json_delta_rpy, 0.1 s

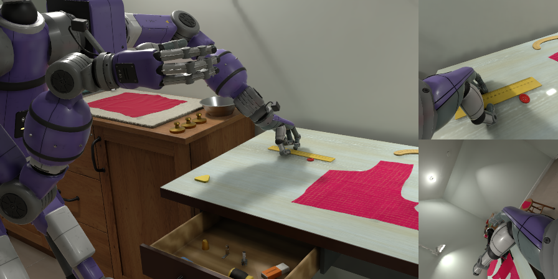R 516 55 407, 45 89 13, 89 -44 -4, 96, tips 15 -12 123, 21 106 124, 4 106 125, -13 107 122. L 389 645 -1, 37 -1 -93, -2 -100 0, 18, tips 18 -22 107, 18 -66 109, 6 -44 68, -10 -41 60. Camera 1034 -572 524, -59 74 -33, 79 61 -5

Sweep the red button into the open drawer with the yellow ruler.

{"left": {"position": {"x": -0.2, "y": -17.9, "z": 0.4}, "rotation": {"roll": 0.3, "pitch": 0.0, "yaw": 0.3}, "grip": 0.15}}
